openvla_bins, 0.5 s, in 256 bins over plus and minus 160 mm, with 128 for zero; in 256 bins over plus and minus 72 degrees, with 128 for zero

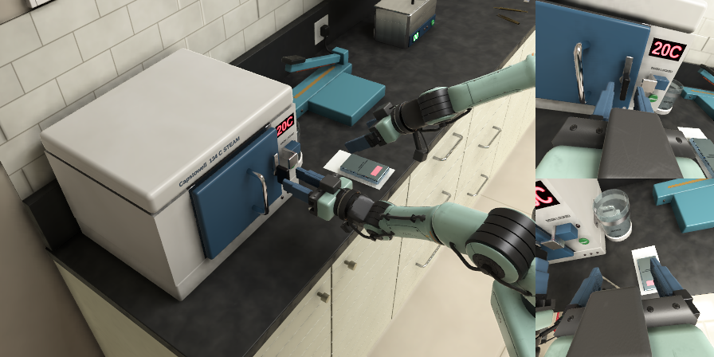R 226 -101 1279, -54 21 82, 62 -56 55, 87. L 60 3 1201, -77 -37 52, 63 -55 55, 38. Camera 1871, -8 -74 -67

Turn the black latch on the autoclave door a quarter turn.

128 128 128 128 128 128 236 111 119 139 129 127 128 102
